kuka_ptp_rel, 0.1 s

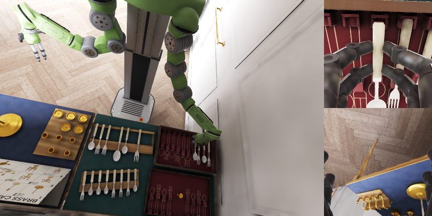R joints 76 -21 74 75 125 142 -13, 188 -618 261, 8 -30 -95, 49 84 -23, 126, tips 18 -74 147, 18 74 147, -18 74 147, -18 -74 147. L joints 47 19 20 58 138 122 5, 416 561 56, -1 -1 -100, -8 100 -1, 9, tips 18 12 146, 18 -13 146, -18 -13 147, -18 11 146. Torso joints 743. Base. Camera 767 127 1100, -46 11 -88, -20 95 22

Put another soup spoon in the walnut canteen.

L: GRIP(0.0)
